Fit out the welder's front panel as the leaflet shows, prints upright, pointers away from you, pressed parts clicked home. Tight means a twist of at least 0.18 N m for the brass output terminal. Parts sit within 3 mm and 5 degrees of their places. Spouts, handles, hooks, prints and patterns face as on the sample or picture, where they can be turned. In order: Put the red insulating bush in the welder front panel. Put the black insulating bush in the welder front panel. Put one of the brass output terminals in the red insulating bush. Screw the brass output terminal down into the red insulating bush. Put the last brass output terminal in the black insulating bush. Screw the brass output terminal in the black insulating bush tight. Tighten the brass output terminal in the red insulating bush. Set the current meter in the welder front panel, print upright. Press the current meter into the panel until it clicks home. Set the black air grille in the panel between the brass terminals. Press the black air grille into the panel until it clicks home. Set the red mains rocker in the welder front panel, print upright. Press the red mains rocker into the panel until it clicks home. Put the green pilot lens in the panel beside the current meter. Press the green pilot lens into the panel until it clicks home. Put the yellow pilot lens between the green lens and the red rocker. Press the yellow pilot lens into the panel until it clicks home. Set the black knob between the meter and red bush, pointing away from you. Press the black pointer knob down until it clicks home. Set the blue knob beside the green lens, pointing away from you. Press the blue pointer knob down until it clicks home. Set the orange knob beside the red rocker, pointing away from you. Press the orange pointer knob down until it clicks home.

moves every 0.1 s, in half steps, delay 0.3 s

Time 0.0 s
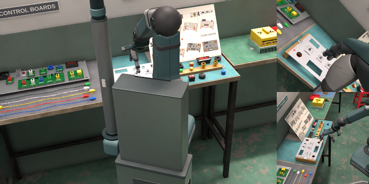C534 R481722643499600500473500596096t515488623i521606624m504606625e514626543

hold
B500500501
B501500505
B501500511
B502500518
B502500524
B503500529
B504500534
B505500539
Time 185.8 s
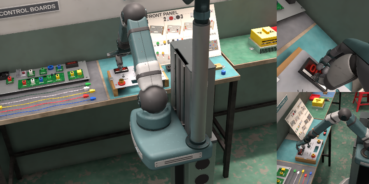C534 R458759700500600501475499597007t516537623i521558624m504560624e485647610

R502538498i500509502m500504502
Rt500488503i501510502
R503540496t500487503i501510502
Rt500486503i501510502
Rt500485503m500505502
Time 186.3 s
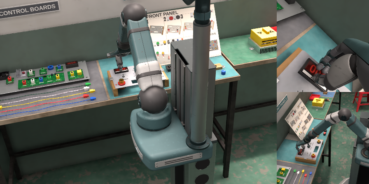C534 R457759700499600501475499597010t515536623i521560624m504562625e485648611

R503538496t500484503i501510502
R503528496t500483504i500510503
R503516496t500477503i500515502m500511502
R503504496t500475503i500516502m500511502
R505496497t500475501i500516501m500511501
R509486497500502500500i500512499m500520500
R514478498t500499499i500504499m500516499
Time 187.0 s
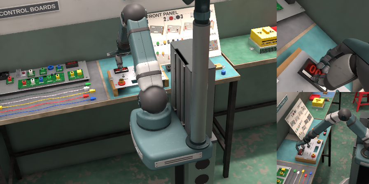C534 R458759700500600500475500597036t515520626i521573626m504568625e485647610

R519478497500504500500t500504499i500500499m500505499
R521482497m500496500
R515492496i500498500
Ri500499500m500497500
R500500500t500501500
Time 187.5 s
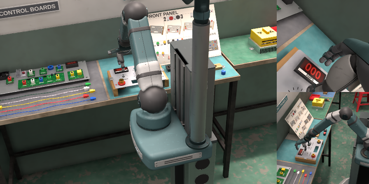C534 R461755700500600500477500597056t515512625i521581625m504584625e487644607

hold
R500500500
B495500500
B484500500
B471500500
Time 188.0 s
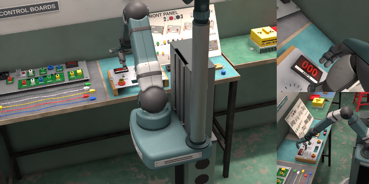C534 R462754699500600500477500597051t515514624i521580625m504580625e487644607

B459500500
B450500500
B442500500
B437500499
B433500499
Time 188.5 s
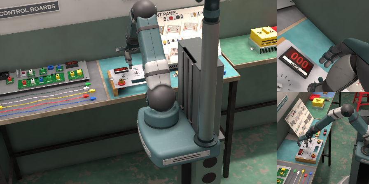C534 R475754702500600500477500597051t515514624i521580625m504580625e503644611

B432500499
B433500500
B437500500
B443500500
B451500499
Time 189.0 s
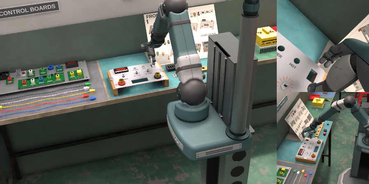C534 R511754712500600500477500597051t515514624i521580625m504580625e536644619

B461500499
B472500500
B484500500
hold
hold
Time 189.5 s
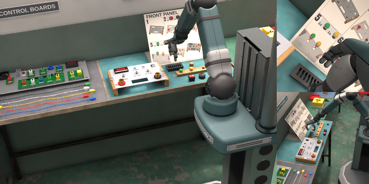C534 R533754717500600500477500597051t515514624i521580625m504580625e560644625

hold
hold
hold
hold
R494514501
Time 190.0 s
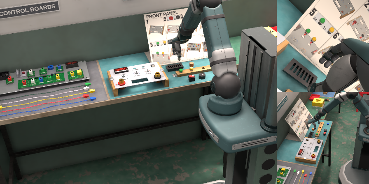C534 R536754718500600500477500597051t515514624i521580625m504580625e561644625

R489532502500498500500
R483552503500496500500
R479562505500496500500
R483558503
R489546502
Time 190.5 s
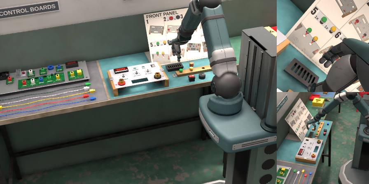C534 R534758718500600500476500597051t515514624i521580625m504580625e559647628

R496534499
R498524500
R500514500
R500504500
hold
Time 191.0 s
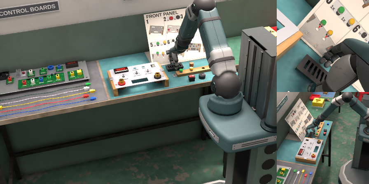C534 R531771718500600500475500597051t515514624i521580625m504580625e557653634

Rt500505500i500495500m500495500
R500500500
Ri500495500m500495500
Rt500504500i500495500m500495500
Rt500504500i500495500m500495500
Rt500499500i500498500m500495500
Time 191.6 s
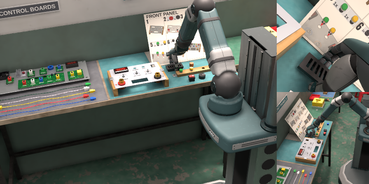C534 R531772718500600500475500597043t516517625i521576625m504576625e557654635

Rt500505499i500497499m500499499
Rt500514497i500493498m500497498
Rt501522495i500489497m500495498
Rt501522495i499488497m500494498
Rt502521495i499487497m500493498
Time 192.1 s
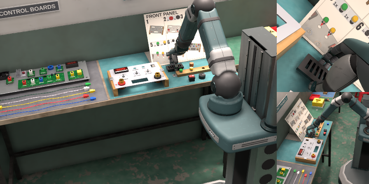C534 R531772718500600500475500597039t516518624i521572625m504572625e557654635

Rm500492498
hold
hold
hold
hold
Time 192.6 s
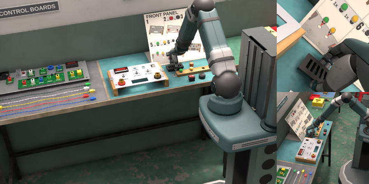C534 R531772718500600500475500597036t515520624i521572625m504572625e557654635

R502500500
hold
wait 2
R501482494
R504464487
R510448463
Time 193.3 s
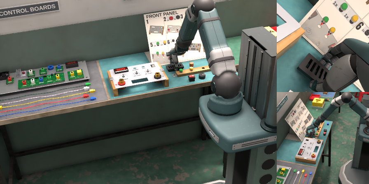C534 R531772719500600500475500597036t515520624i521572625m504572625e557654635

R516442438
R522442418
R523444409
R523450411
R522456418
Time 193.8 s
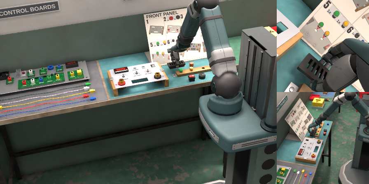C534 R534761709500600501475499597036t515520624i521572625m504572625e560642622

R516468438
R511478459
R505490481
hold
hold
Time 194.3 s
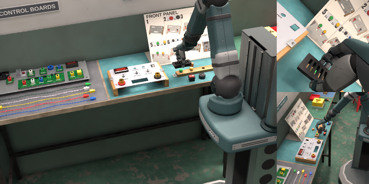C534 R539750689500600501475499597036t515520624i521572625m504572625e565632604

hold
B503500500
B513500500
B526500500
B540500500
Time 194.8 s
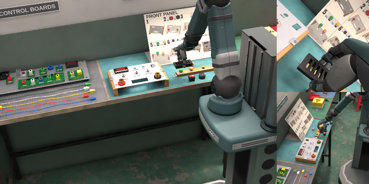C534 R540749688500600500475500597036t515520624i521572625m504572625e565631603

B551500500
B559500500
B563500501
B564500501
B562500501
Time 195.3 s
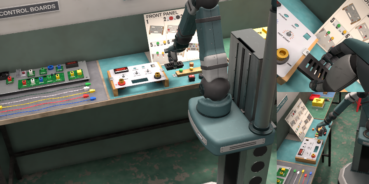C534 R522749684500600500475500597036t515520624i521572625m504572625e544631598

B557500500
B549500500
B537500500
B524500500
hold
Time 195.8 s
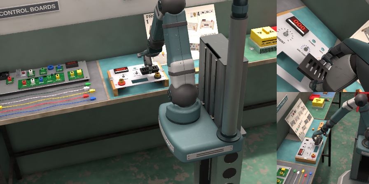C534 R491749676500600500475500597036t515520624i521572625m504572625e514631591

hold
hold
hold
hold
hold
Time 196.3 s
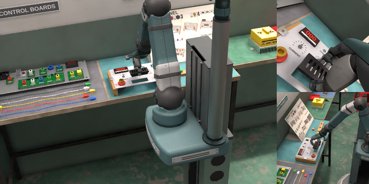C534 R483749674500600500475500597036t515520624i521572625m504572625e508631590

hold
R500518500
R500536502
R502542502
R502536502
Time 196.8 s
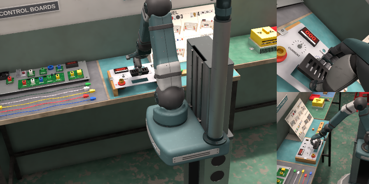C534 R483749674500600500475500597036t515520624i521572625m504572625e508632591

R502522500
hold
hold
hold
R498502500
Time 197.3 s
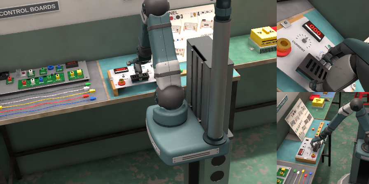C534 R483758674500600500475500597036t515520624i521572625m504572625e507635597

R498504500
R498504500
R500504500t500521495m500493498
R500506500
R500506500
R500506500
